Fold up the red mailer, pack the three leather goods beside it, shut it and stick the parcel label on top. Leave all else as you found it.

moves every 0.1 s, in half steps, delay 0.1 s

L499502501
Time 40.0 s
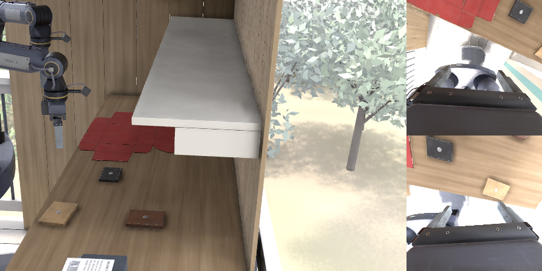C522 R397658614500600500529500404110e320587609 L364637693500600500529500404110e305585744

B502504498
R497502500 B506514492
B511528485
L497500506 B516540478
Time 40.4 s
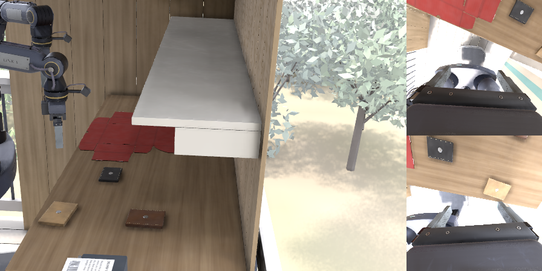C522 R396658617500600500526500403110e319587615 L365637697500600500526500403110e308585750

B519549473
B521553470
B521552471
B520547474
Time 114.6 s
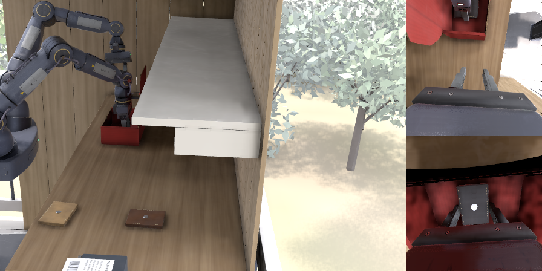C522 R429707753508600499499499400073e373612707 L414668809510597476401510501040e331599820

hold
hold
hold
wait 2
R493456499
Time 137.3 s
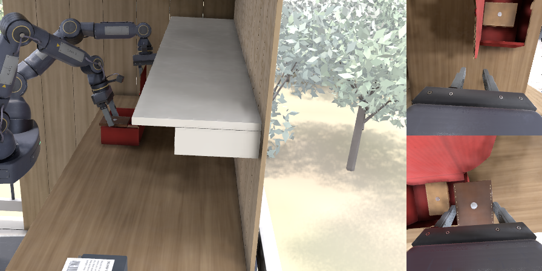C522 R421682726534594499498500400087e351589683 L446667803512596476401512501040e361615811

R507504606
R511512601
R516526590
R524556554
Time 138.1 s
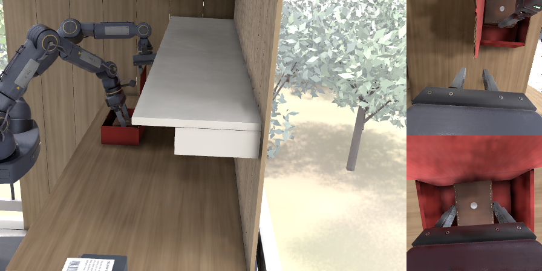C522 R429699754534594499499500400087e363602706 L446667803512596476401512501040e361615811

R500508497
hold
hold
hold
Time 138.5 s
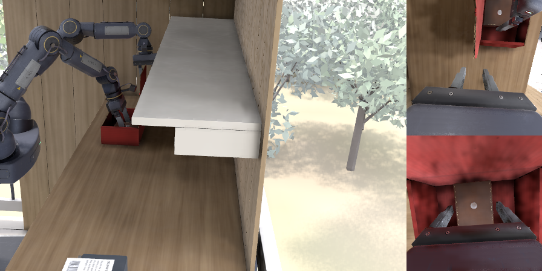C522 R429701754534594500499500400103e363603707 L446667803512596476401512501040e361615811

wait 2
R487458499
R476414497500500500496
R473404489501496499500
R475418474500490497500
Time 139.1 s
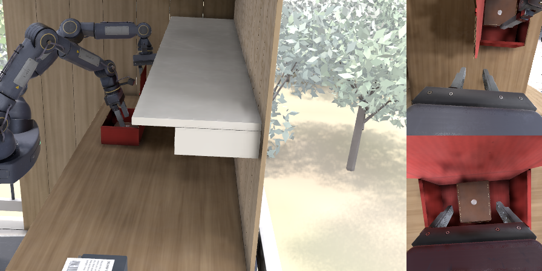C522 R426688753534594500500500400103e357596700 L446667803512596476401512501040e361615811

R483444450500470494496
R491468427501452493500
R497482414502444491496
R497484411502442491500
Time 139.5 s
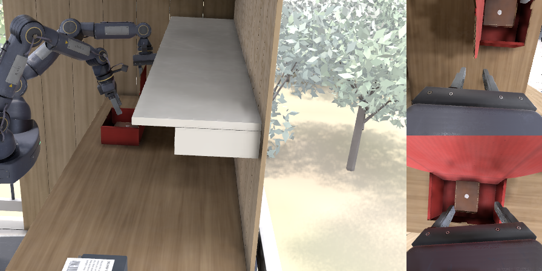C522 R423678741537592511526500404091e352589680 L446667803512596476401512501040e361615811

R497486411502444491496
R497488408502442491500
R497486408502442491496
R500486411502442489500
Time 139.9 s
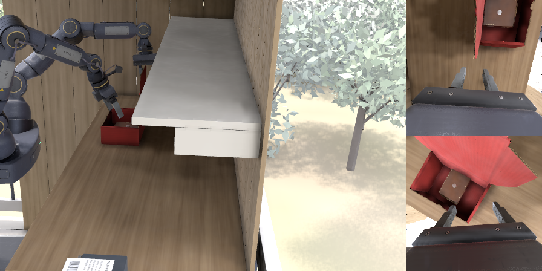C522 R422674721535589529565499424083e347588657 L446667803512596476401512501040e361615811

R507488420502442489496
R521488432501442490500
R546488455501442490496
R570488474501440490500
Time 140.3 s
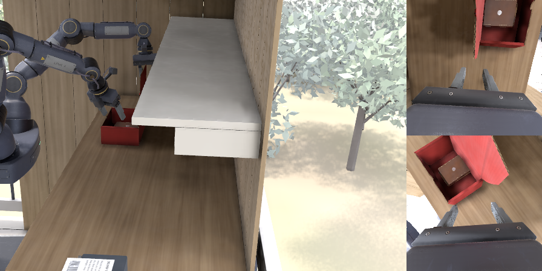C522 R426671705526586543590494458075e348592647 L446667803512596476401512501040e361615811

R586490492502442491496
R591490501502446491500
R558494504501466493496
hold
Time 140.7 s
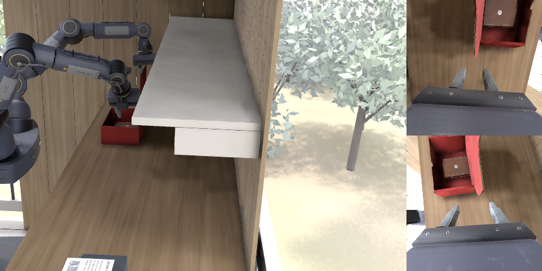C522 R444669704511584553599489497067e367602647 L446667803512596476401512501040e361615811

R499498499500500497496
hold
R499502499500500500496
hold
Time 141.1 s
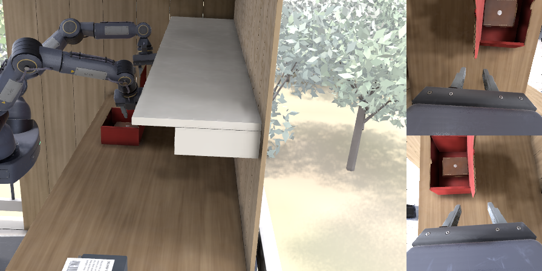C522 R445668704511584553599488499059e367602647 L446667803512596476401512501040e361615811

R497500500500500500496
hold
R497500500500500500496
hold
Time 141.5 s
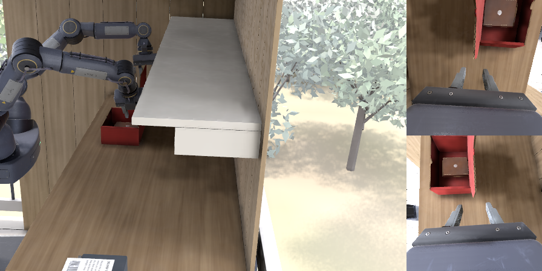C522 R445668704511584553599488499051e367602647 L446667803512596476401512501040e361615811

R499500499500500500496
hold
R499502499500500500496
hold
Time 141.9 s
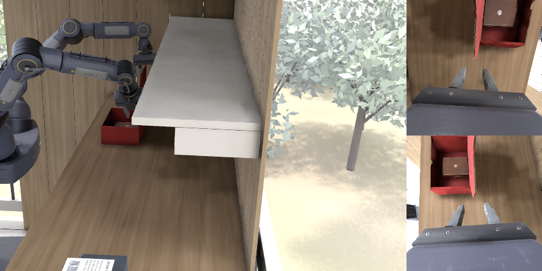C522 R445668704510584553599488499043e367602647 L446667803512596476401512501040e361615811

R499500504500500500497 L498500496
R498500523 L498500479500500503500
R498500541500500503500 L497500459
R498500547500500506500 L496502451499500504500
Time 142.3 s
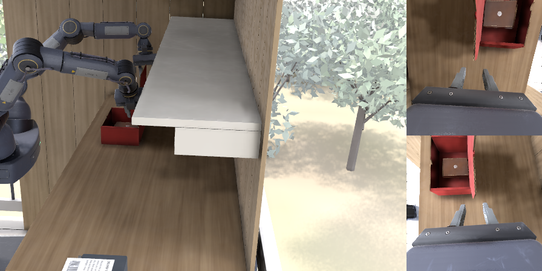C522 R445669707510584553599489499040e368602649 L446667799510596476401511501040e362614810

R497500545500500506496 L495500452500500506496
R494500527499500507500 L493500472500500508500
R491500510499502510496 L489500488499500510500
L493500499499500507500
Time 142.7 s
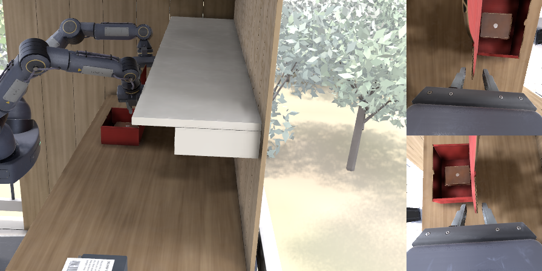C522 R444668715505585553600494499032e371604652 L445667792505597476400506501039e364614807

R496500499501500501496 L496500499500500503496
hold
R499500499500500500496 L497500500500500500496
hold
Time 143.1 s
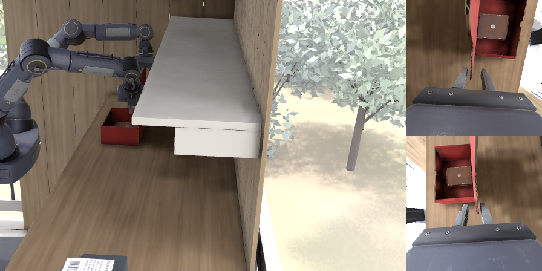C522 R444668715504585553600496499024e371604652 L445667791503597476400504501027e364615806

R497500500500500500496 L499500501500500500496
R497500500
R497500500500500500496 L499500499500500500496
hold
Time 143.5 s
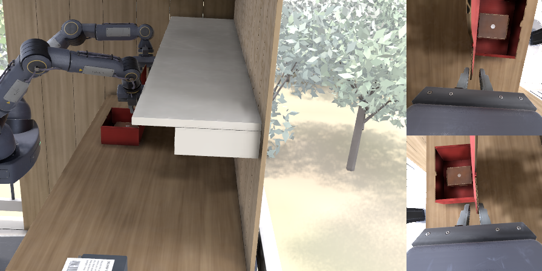C522 R444668715504585553600496499016e371604652 L445667792503597476400503501019e365615806

R499500499500500500496 L497500500500500500496
hold
R499500499500500500497 L497500500500500500496
hold
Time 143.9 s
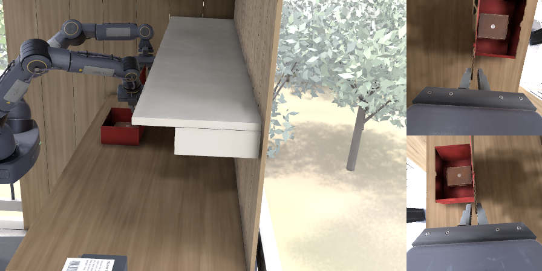C522 R444668715504585553600497499008e371604652 L445667792503597476400503501011e365615806

R499502501500500500497 L499500499500500500497
hold
R497502500500500500497 L499502499500500500497
hold
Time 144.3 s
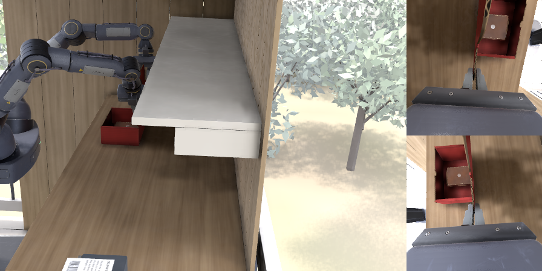C522 R444668715504585553600497499002e371604652 L445667792503597476400503501003e365615806

hold
R497502500500498500506 Le500496494
Le499490483
Le499486477
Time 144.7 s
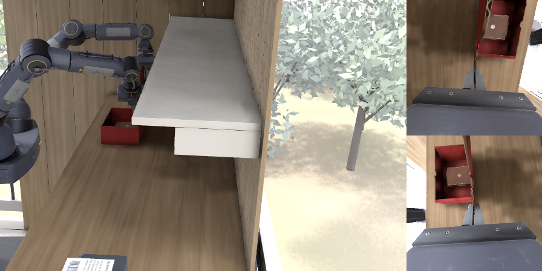C522 R444668715503585553600497499002e372604652 L445667792503597476400503501002e365614805

Le500488476
Le500490476
Le502490474
hold
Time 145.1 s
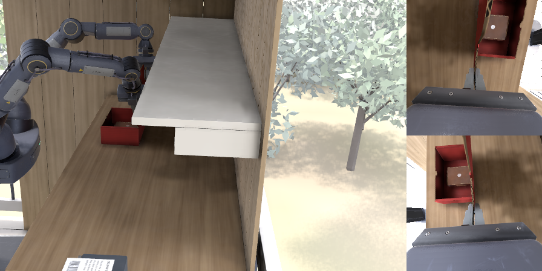C522 R444668715503585553600497499002e372604652 L445667792503597475400503501002e365611800

Re505510486 Le501496487
Re510522471
Re512526465
Re514528467
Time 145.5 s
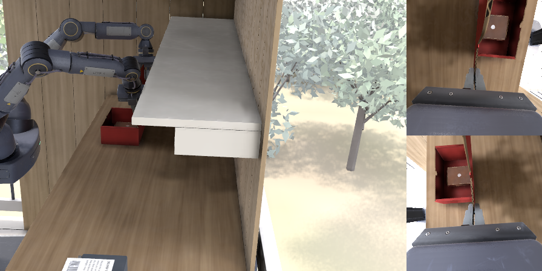C522 R444668715503585553600497499002e373607648 L445667792503597475400503501002e365611798

Re514530467
Re515532468 L497502500
R499502501e517534469
Re517536469
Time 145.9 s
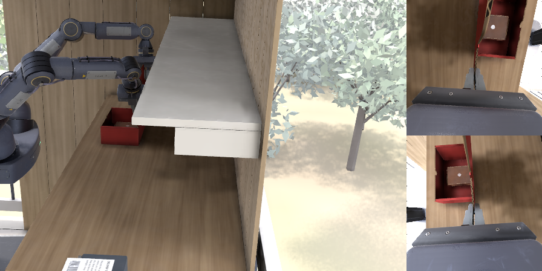C522 R444668714503585552600497499002e376614641 L445667792503597475400503501002e365611798

Re518540471
Re519544474
Re520548475
R496502502503504500500e514540475 L497502500501498499500
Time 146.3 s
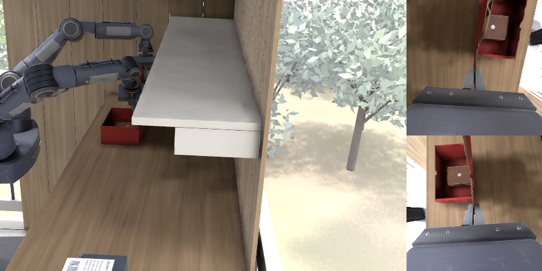C522 R444668714503585552600497499002e380622636 L445667792503597475400503501002e365611798

R490504502503518497500e492510474 L490504499500484497500
R483506504504530496500 L483506498500470497500
R481508507504536496500 L479508497498464496500
R479510505504538496500 L480510495498462496500
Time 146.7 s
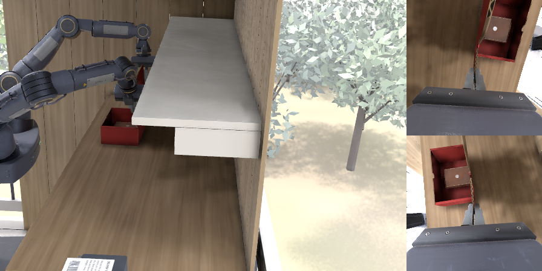C522 R441668715514584552598494483002e375619631 L442667791509597476401505486002e358604799

R481510507504536496500 L480510495498464496500
R481512507503536497500 L481512494498464496500
R481512509503536497500 L483512492497464497500
R482514511503536497500 L483512492497464497500
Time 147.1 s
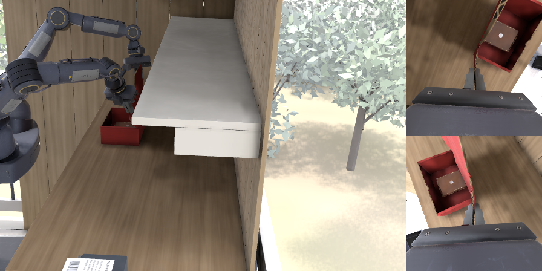C522 R437669716531582548590491457002e365609632 L438668791520595477409509459002e349598799

R482514511503534497500 L484512491496464496500
R481514512503534494500 L482512490496464496500
R481514512503534497500 L484512491496464496500
R481514512503534497500 L484512491496464496500
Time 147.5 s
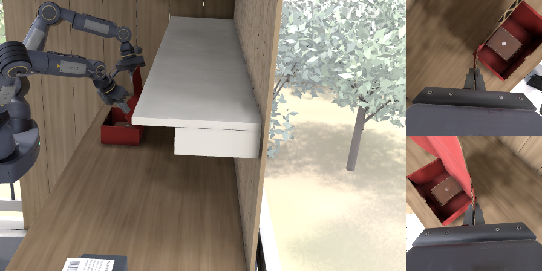C522 R434670718547578540575489434002e356599639 L434668789529594480423511437002e341593798

R484514512504534496500 L485512489496464496500
R485516513506534497500 L487512488494464495500
R487516515506534497500e499488534 L489512488494464495500
R485516516507534495500 L489512488491464495500
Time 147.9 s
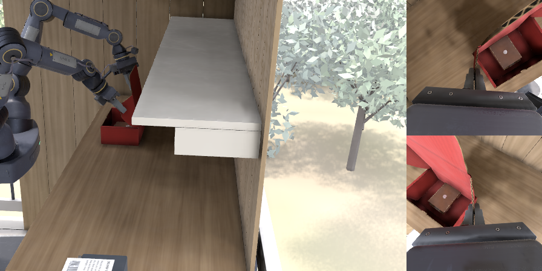C522 R431671720560574529554489417002e352593648 L431670786539591486443511418002e334590796

R487516515507534495500 L488512486491466495500
R487516515508534497500 L488512486493466493500
R488516516510532495500 L489512488491466495500
R490516518510532495500 L491512486490466493500
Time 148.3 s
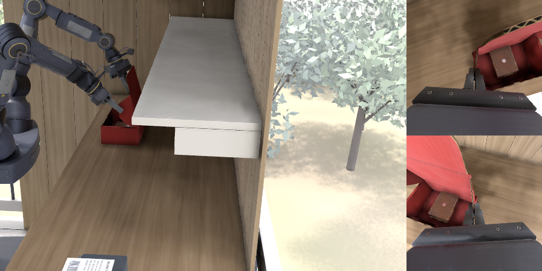C522 R428672723571568516530492405002e355592655 L429671784547588491467508406002e329588793

R490516518511532494500 L491512486488466492500
R490516518512532492500 L491512486488466492500
R492516517512532492500 L492510485488466492500
R491518516511530491500 L491512486491468489500
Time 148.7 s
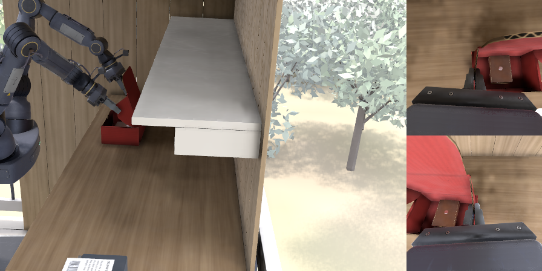C522 R426674726579562502505498400002e361594665 L427673780555583497492502400002e326586789

R486524509507518480500 L487520494493480481500
R485532502504508471500 L483528498497492470500
R486534501503504467500 L483532498498496466500
R487534499500502467500 L484530497500498467500
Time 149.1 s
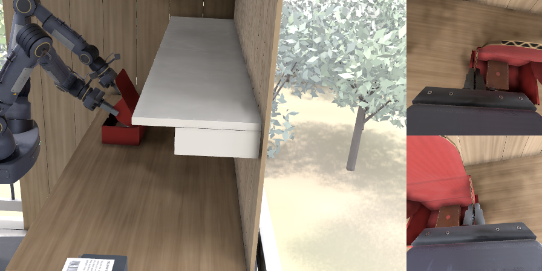C522 R423678728589545495493503400002e368598677 L424677779571571500504496400003e324584778

R487534499500500467500 L486530498500500467500e539512398
R487530499501500469500 L487524499501500472500e547518424
R492520500501500482500 L493512502501498484500e529512459
L497504500
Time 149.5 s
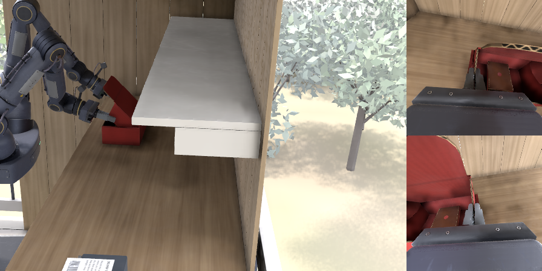C522 R421684728597523496494505400002e375605690 L421683779585552501504495400002e332587760

hold
L500500500501500501500
hold
hold
hold
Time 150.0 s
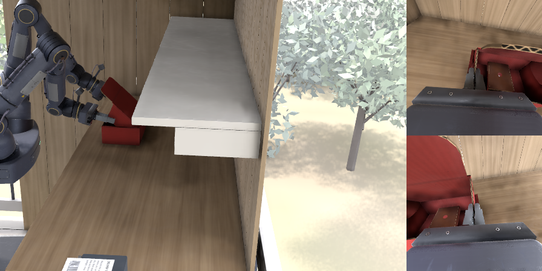C522 R421684728597522496494505400002e375605690 L421683779586552501504495400002e332587760

hold
L499502499
hold
L500502497
hold
hold
L499502499500500503516
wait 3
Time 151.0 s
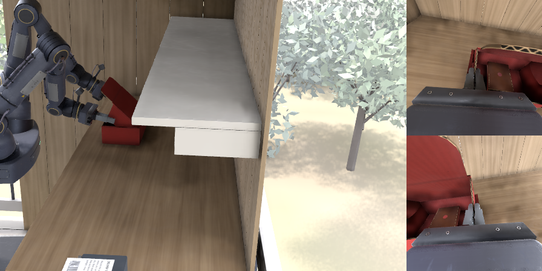C522 R421684728597522495494505400002e375605691 L421683779585552501504495400002e332587760

hold
L500500500500500500500
hold
L476484500
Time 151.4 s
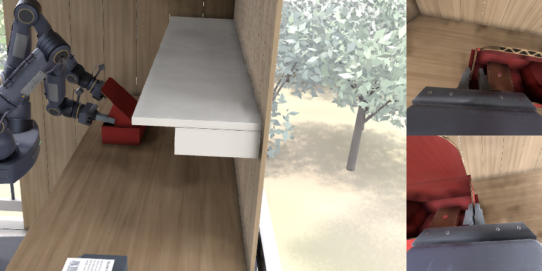C522 R421684728598522496494505400002e375606691 L421683779585552501504495400018e332587760

L442458501
L441450509505504507500
L467462521511510518500
L490470532515512525500
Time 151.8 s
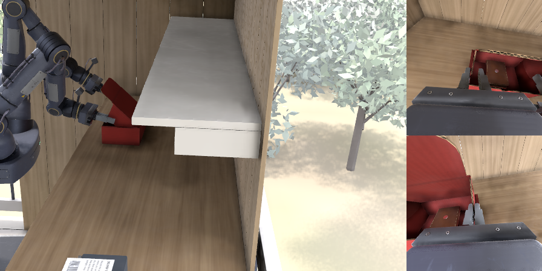C522 R421684728597522496494504400002e375606691 L412675780583556500501498400018e311582775

L498472536517514529500
L502470531518516527500
L504470528518518525500
L504468517518520519500
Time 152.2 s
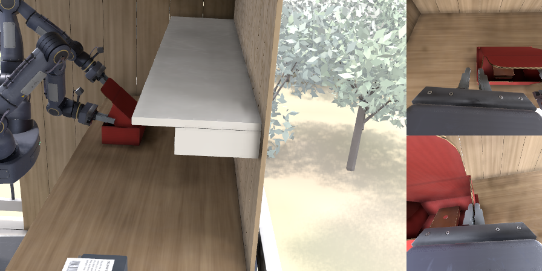C522 R421684728597522495494504400002e375606691 L412668787570571499488510401018e304585797

L505466510518524516500
L507464504518526516500
L509464502518526516500
L509462502519528515500
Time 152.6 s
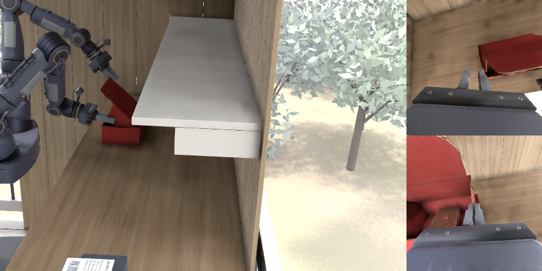C522 R421684728597522495494504400002e375606691 L413660790560580497469520407018e306585796

L509462502519528515500
L509464502518528516500
L509466502518526516500
L510468501519526515500
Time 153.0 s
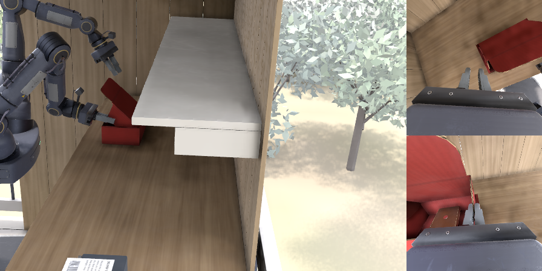C522 R421684728597522495494504400002e375606691 L415652790549587497447527419018e311584790

L510472495519526515540
L511478485516528515540
L513486474512530514540
L514496461509532514540
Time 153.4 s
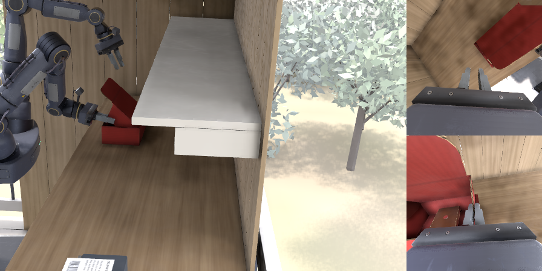C522 R421684728597522495494504400002e375606691 L418646788539592499429530436018e318583783

L515504451508532515540
L516510447508530515540e546508458
L517510445508530515540
L516510447509532514540
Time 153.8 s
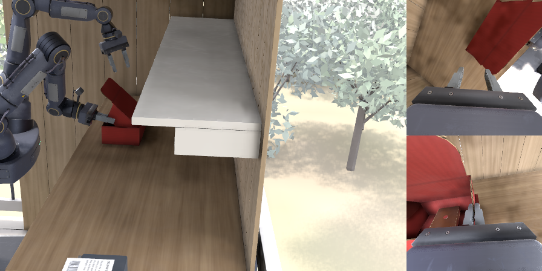C522 R421684728597522495494504400002e375606691 L421647778527596498413524457064e329585774

L516510447508532512539
L516510447506532514500
L516510447508530515500
L517510445508532515500
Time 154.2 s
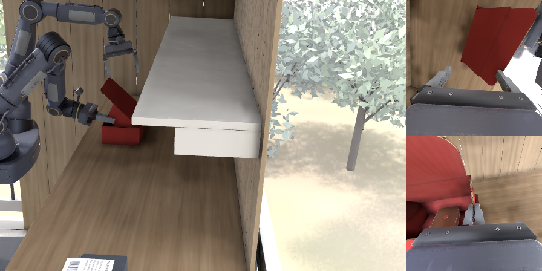C522 R421684728597522495494504400002e375606691 L425649766516599498403515481110e339589768

L517510445506532514500
L511508461505522510500
L502504483
L497500497500502500500
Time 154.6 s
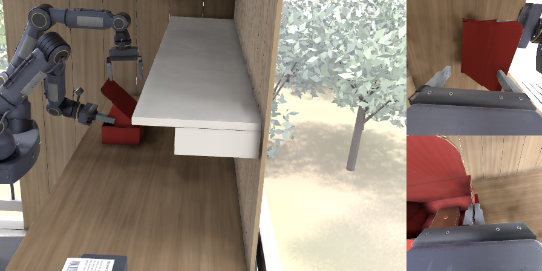C522 R421684728597522496494504400002e375606691 L428650756507600501400507501110e346593763

hold
hold
L487522502500500506500
L468554503501502514500e501502493
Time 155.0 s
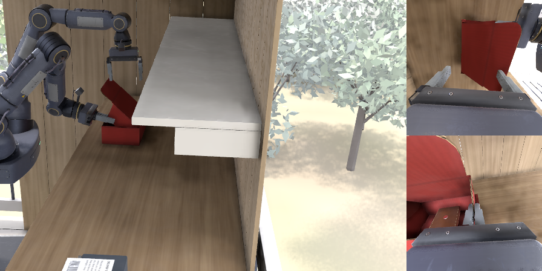C522 R421684728597522496494504400002e375606691 L428651757507600501400507501110e346593763

L465572503500502521500e512508489
L472574501501500523500
L489574501501500523500
L503570500501500525500
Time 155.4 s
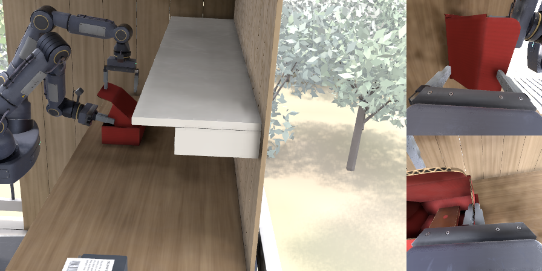C522 R421685728598522496495504400002e375606691 L421665757490599501401490502110e352596761

L513562501501500520500
L516554501501500511500
L513538501500500506500
L506520500500500500500
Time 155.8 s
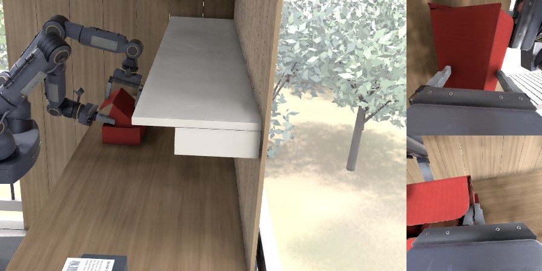C522 R421685728597522495494504400002e375606691 L424677757475597501403475502110e362605760

hold
hold
R497500500501500501512
hold
